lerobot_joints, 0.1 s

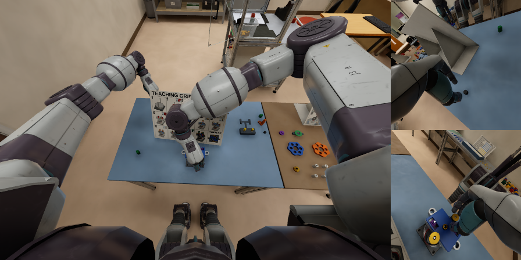R joints 94 17 -120 119 105 -73 -108, 296 3 124, 6 1 -100, -92 -39 -6, 29, tips 22 33 153, 34 82 154, 9 82 154. L joints 69 28 -67 43 98 -98 -122, 728 277 71, 0 -1 -100, 68 73 -1, 15, tips 21 -33 153, 23 -83 155, 9 -54 93. Torso joints 565. Base. Head 0 60. Camera 99 0 748, 50 0 -87, 0 -100 0
{"right_j1.pos": 93.6, "right_j2.pos": 17.2, "right_j3.pos": -119.7, "right_j4.pos": 119.4, "right_j5.pos": 105.4, "right_j6.pos": -73.2, "right_j7.pos": -107.9, "right_grip.pos": 24, "right_thumb_x.pos": 21.5, "right_thumb_y.pos": 33.4, "right_thumb_z.pos": 153.1, "right_index_x.pos": 33.7, "right_index_y.pos": 82.3, "right_index_z.pos": 154.4, "right_middle_x.pos": 9.0, "right_middle_y.pos": 82.4, "right_middle_z.pos": 154.4, "left_j1.pos": 69.1, "left_j2.pos": 28.2, "left_j3.pos": -66.6, "left_j4.pos": 43.3, "left_j5.pos": 98.3, "left_j6.pos": -97.7, "left_j7.pos": -121.9, "left_grip.pos": 13, "left_thumb_x.pos": 21.4, "left_thumb_y.pos": -33.0, "left_thumb_z.pos": 153.2, "left_index_x.pos": 22.8, "left_index_y.pos": -82.9, "left_index_z.pos": 154.9, "left_middle_x.pos": 8.8, "left_middle_y.pos": -53.9, "left_middle_z.pos": 92.8, "t1.pos": 564.6, "forward.pos": 0.0, "left.pos": 0.0, "turn_left.pos": 0.0, "pan.pos": 0.0, "tilt.pos": 60.2}

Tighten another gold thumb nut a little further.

{"right_j1.pos": 93.3, "right_j2.pos": 17.0, "right_j3.pos": -119.7, "right_j4.pos": 118.9, "right_j5.pos": 105.8, "right_j6.pos": -73.7, "right_j7.pos": -108.1, "right_grip.pos": 17, "right_thumb_x.pos": 21.5, "right_thumb_y.pos": 37.5, "right_thumb_z.pos": 153.1, "right_index_x.pos": 33.7, "right_index_y.pos": 78.3, "right_index_z.pos": 154.4, "right_middle_x.pos": 9.1, "right_middle_y.pos": 77.5, "right_middle_z.pos": 154.4, "left_j1.pos": 69.1, "left_j2.pos": 28.2, "left_j3.pos": -66.6, "left_j4.pos": 43.2, "left_j5.pos": 98.3, "left_j6.pos": -97.7, "left_j7.pos": -121.9, "left_grip.pos": 12, "left_thumb_x.pos": 21.5, "left_thumb_y.pos": -33.1, "left_thumb_z.pos": 153.3, "left_index_x.pos": 22.5, "left_index_y.pos": -82.3, "left_index_z.pos": 154.9, "left_middle_x.pos": 8.8, "left_middle_y.pos": -53.9, "left_middle_z.pos": 92.9, "t1.pos": 564.6, "forward.pos": 0.2, "left.pos": 0.1, "turn_left.pos": 0.0, "pan.pos": -0.1, "tilt.pos": 60.2}
